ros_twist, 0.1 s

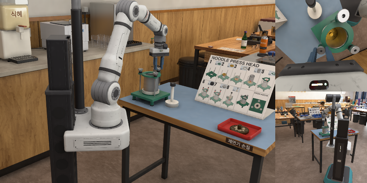R 382 411 193, -1 0 -100, -96 -28 1, 29. Base. Camera 49 -1415 656, 11 94 -32, 99 -11 3

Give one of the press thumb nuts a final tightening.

twist: {linear: {x: 0.000, y: 0.000, z: 0.000}, angular: {x: 0.01, y: -0.01, z: 0.05}}
gripper: {position: 0.044}
cmd_vel: {linear: {x: 0.000, y: 0.000}, angular: {z: 0.00}}
